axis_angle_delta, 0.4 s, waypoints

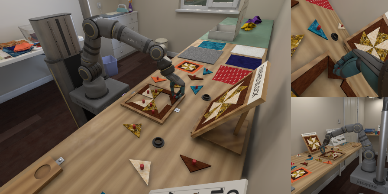R 557 93 36, -6 -9 -99, 99 13 -8, 3, tips 13 30 104, 18 42 104, 3 49 105. Base. Camera 782 -443 462, -48 64 -60, 82 57 -5

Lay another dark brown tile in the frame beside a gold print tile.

position: 0.0 0.2 -0.5; rotation: 0.62 -0.78 0.01 5.1; gripper: 0.0; thumb: 0.0 0.4 -0.1; index: 0.0 0.0 0.0; middle: 0.0 -0.3 -0.1
